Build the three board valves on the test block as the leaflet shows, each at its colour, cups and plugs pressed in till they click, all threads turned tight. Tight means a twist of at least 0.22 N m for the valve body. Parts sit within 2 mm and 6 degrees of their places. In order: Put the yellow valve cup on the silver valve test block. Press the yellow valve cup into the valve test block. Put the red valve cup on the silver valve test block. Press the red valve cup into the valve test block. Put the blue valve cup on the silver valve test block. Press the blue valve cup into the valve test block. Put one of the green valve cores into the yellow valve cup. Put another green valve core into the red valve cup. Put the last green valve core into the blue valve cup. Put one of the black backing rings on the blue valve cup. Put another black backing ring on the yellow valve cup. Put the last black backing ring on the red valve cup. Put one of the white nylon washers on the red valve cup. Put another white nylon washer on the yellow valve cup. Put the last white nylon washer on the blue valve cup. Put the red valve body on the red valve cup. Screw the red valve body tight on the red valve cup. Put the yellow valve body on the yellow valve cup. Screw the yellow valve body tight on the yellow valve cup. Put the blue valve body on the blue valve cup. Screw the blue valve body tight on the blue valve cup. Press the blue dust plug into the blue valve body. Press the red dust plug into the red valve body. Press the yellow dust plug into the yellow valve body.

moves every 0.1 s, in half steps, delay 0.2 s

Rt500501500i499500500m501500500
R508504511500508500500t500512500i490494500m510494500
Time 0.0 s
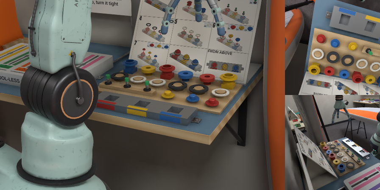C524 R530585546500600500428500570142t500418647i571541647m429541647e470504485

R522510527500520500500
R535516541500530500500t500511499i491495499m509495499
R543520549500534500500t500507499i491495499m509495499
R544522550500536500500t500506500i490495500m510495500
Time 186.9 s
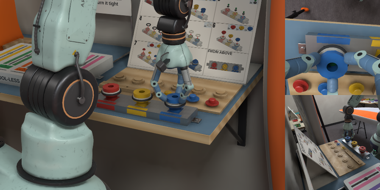C524 R517630537501600500469500595039t500472646i524514646m476514646e474506491

R500500500500606500500
R500500500502608501500
R500500500502608501500
R500500500500608500500
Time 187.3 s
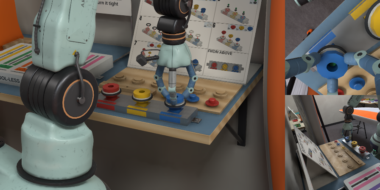C524 R517630537500600500537500593039t500472646i524513646m476514646e474506491

R500500500499608502500
R498500499500606500500
R498500499500606500500
R500500500500608500500
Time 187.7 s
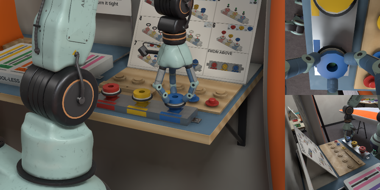C524 R517630537500600500592500538039t500472646i524514646m476514646e475506491

R500500500500608500500
R498500499500608500500
R500500500500608500500
R500500500500606500500
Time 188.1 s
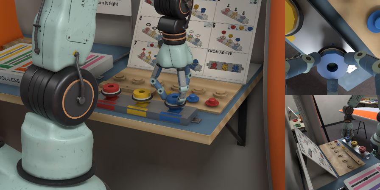C524 R517630537500600500587500451039t500472646i524514646m476514646e475506491

R500500500500608500500
R500500500500606500500
R500500500500608500500
R500500500500608500500
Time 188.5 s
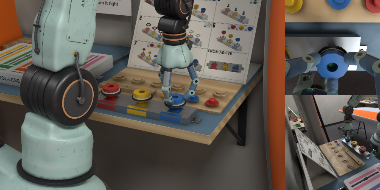C524 R517630537500600500535500406039t500472646i524514646m476514646e475506491

R499500502500608500500
R499500502500598500500
R500500500500562500500
R500500500500524500500
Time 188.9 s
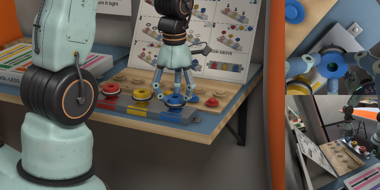C524 R517630537500600500459500409039t500472646i524514646m476514646e475506491

hold
Ri481491491m518487490
Rt500511496i485493494m514490493
Rt500504499i495498499m505497499
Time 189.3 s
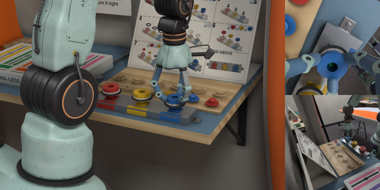C524 R517630537500600500450500414039t500472646i524514646m476514646e475506491

R500500500500498500500t500499500i501500500m499501500
R500500500500496500500t500497500i503501500m498502500
R500500500500492500500t500495500i504502500m496503500
R500500500500476500500t500494500i506503500m494504500
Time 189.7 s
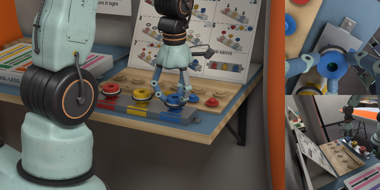C524 R517630537500600500452500412044t500470646i526515646m474515646e475506491

R500500500500452500500t500496500m495503500
R500500500500424500500m497501500
R500500500500404500500
R500500500500396500500
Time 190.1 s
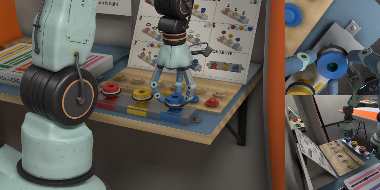C524 R517630537500600500484500401055t500465646i531518646m469518647e475506491

R500500500500392500500
R500500500500394500500
R500500500500392500500
R500500500502394501500
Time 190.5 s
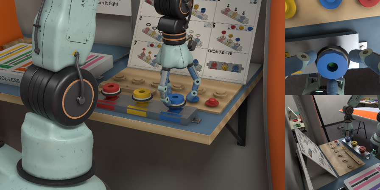C524 R517630537500600500559500419055t500465646i531518646m469518647e475506491

R500500500502392501500
R500500500500394500500
R500500500500394500500
R500500500500392500500
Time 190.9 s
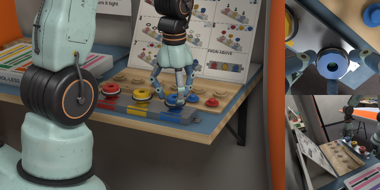C524 R517630537500600500599500486055t500465646i531518646m469518647e475506491

R500500500500392500500
R500500500500394500500
R500500500500394500500
R500500500500394500500
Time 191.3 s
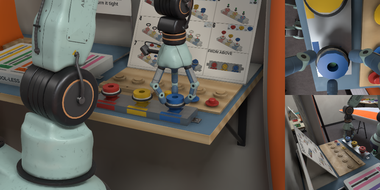C524 R517630537500600500579500562055t500465646i531518646m469518647e475506491

R500500500500394500500
R500500500500394500500
R500500500500394500500
R500500500500392500500
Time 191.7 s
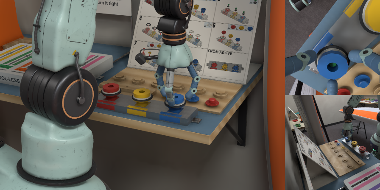C524 R517630537500600500511500599055t500465646i531518646m469518647e475506491

R500500500500394500500
R500500500500394500500
R500500500500392500500
R500500500500394500500
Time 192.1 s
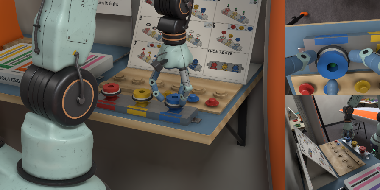C524 R517630537500600500429500571055t500465646i531518646m469518647e475506491

R500500500500394500500
R500500500500394500500
R500500500500392500500
R500500500500392500500
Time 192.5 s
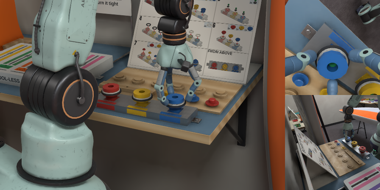C524 R517630537500600500400500509055t500465646i531518646m469518647e475506491

R500500500500402500500
R500500500500438500500
R500500500500478500500
hold
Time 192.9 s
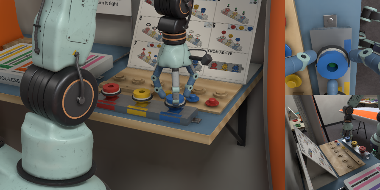C524 R517630537500600499416500445055t500465646i531518646m469518647e475506491

hold
Rt500504500i496498500m504498500
R500500500500504500500
Ri496498500m504498500
R500500500500504500500t500504500i496498500m504498500
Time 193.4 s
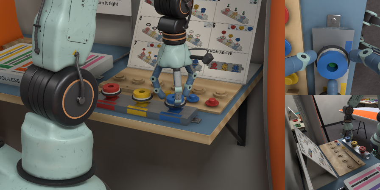C524 R517630537500600499417500444052t500467646i530517646m470517647e475506491

Ri496498500m504498500
R500500500500506500500t500504500i496498500m504498500
R500500500500522500500t500499500i496498500m501500500
R500500500500542500500t500503499i496497498m505497498
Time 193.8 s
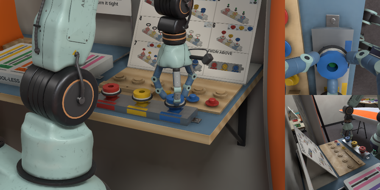C524 R517630537500600499415500447043t500471646i525515647m474515647e475506491

R500500500501568498500t500509497i488493495m512492495
R500500500501590498500t500516494i481490491m519487490
R500500500500598500500t500516494i480490491m520487490
R500500500500602500500
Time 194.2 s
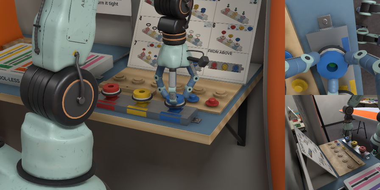C524 R517630537500600500401500483040t500472646i524513646m476515646e475506491

R500500500500604500500
R500500500500602500500m519487491
R500500500500604500500
R500500500500602500500
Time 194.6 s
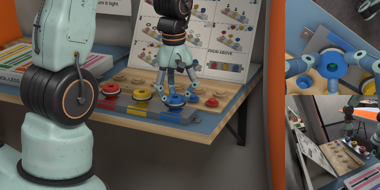C524 R517631537500600500417500556039t500472646i524513646m476514646e475506491

R500500500502600501500
R500500500502602501500
R500500500500604500500
R500500500500604500500
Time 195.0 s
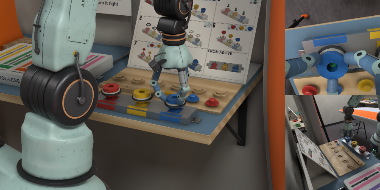C524 R517631537500600500478500598039t500472646i524513646m476514646e475506491

R500500500500602500500
R500500500500604500500
R500500500500602500500i480491491m518486491
R500500500500602500500
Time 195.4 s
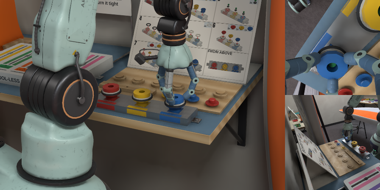C524 R517631537500600500553500585039t500472646i524513646m476514646e475506491

R500500500500602500500
R501500498500602500500
R501500498500602500500
R498500499500604500500
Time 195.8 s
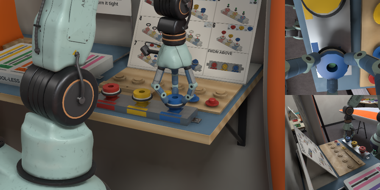C524 R517631537500600500597500525039t500472646i523514646m476514646e475506491

R498500499500602500500
R498500499500602500500
R498500499500592500500
R500500500500580500500
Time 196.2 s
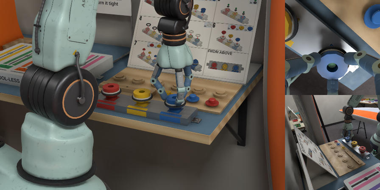C524 R517631537500600500587500451039t500472646i524513646m477515646e475506491

R500500500500566500500i477495491m515482491
R502500501500550500500i475497490m512480491
R502500501500530500500i474499490m511478491
Ri475502491m511475490
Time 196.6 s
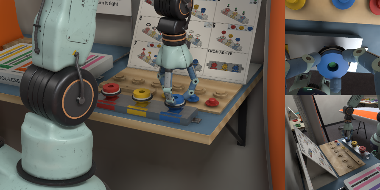C524 R517631537500600500547500411039t500472646i526507646m480520646e475506491

Ri476504492m511473490
Ri475505492
R496500498500504500500i475506492m510472490
R496500498500516500500i475507492
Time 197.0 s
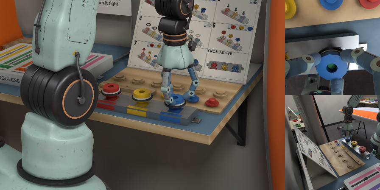C524 R517631537500600500543500410039t500472646i525507645m479520646e475506491

R496500498500530500500
R496500498500536500500
R496500500500534500500
R496500503500522500500
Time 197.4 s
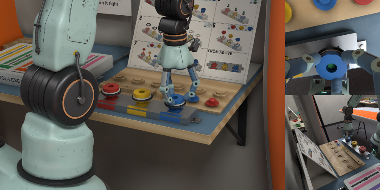C524 R517631537500600500528500404039t500471646i521515646m481520646e475506491

Ri481497492
hold
hold
Rt500509497i490498497m507487496
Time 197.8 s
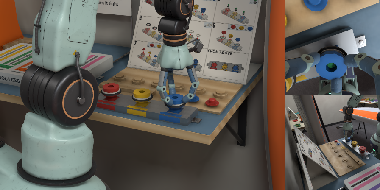C524 R517631537500600500520500402039t500471646i522516646m479518646e475506491

R499500502500502500500t500499500i499499500m503503500
R499500502500500500500t500497500i501501500m500504500
R500500500500494500500t500495500i502502500m499505500
R500498500500476500500t500493500i504503499m496506499
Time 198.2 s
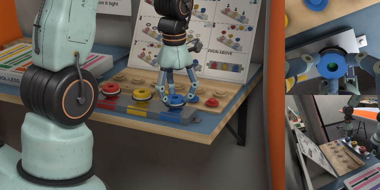C524 R517631537500600500520500402043t500470646i524516646m476516647e475506491

R500496500500454500500t500496501i506502500m495504500
R500496500500438500500t500498500i505500500m495500500
R500494500500434500500
R501478503500448500500m498498500
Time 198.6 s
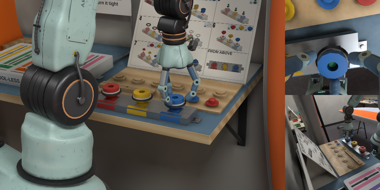C524 R517630537500600500548500412054t500465647i529519646m471520646e475506491

R505464507500464500500
R516468522500468500500m499499500
R526480538500464500500
R532492548500462500500
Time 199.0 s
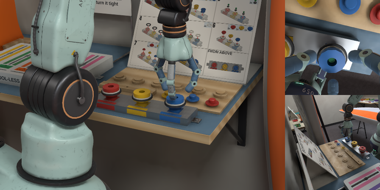C524 R518624539500600500574500433055t500465646i530518646m470518646e473505489

R532498548500464500500
R532502548500464500500
R533510546500462500500
R528522541502462501500
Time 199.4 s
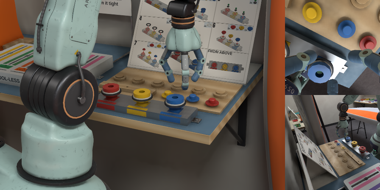C524 R525623550500600499590500456055t500465646i530518646m469518646e479509496

R523534534502462501500
R515540523501468498500
R507540513501474498500
R503526504
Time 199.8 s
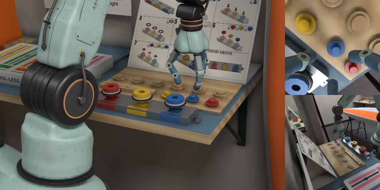C524 R530630557500600500598500482055t500465646i530518646m469518646e485514504

R500510500500496500500
R500500500
hold
hold
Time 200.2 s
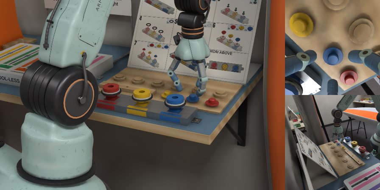C524 R530633558500600500599500489055t500465646i530518646m469518646e487515506

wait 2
R500514500t500511500i491494500m510494500
R502528501
R502528501t500511500i490494500m510494500
R501520498t500511500i490494500m510494500
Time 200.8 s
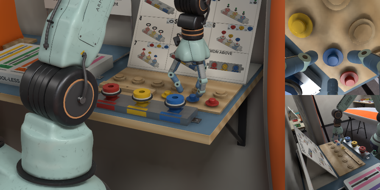C524 R530636558500600500599500489040t500473646i525514646m475514647e488516507

R501510498t500510500i490495500m509494500
R500504500t500503499i496498498m505497498
Rt500507497i490494495m511494495
Rt500512494i484491491m517491490
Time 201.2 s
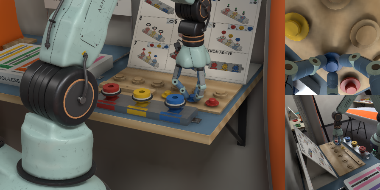C524 R531639558500600500599500489023t500482647i517510647m483510647e489517508

Rt500513494m517490491
Ri483491491
hold
R500502500
hold
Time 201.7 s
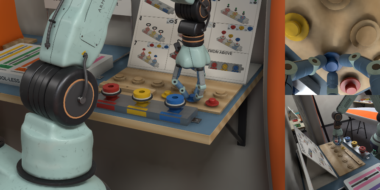C524 R530639558500600500599500489023t500481646i518510646m483510647e489517508

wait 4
R500498500
R498482499
R497462496
R492444489
R485434477
R472442459
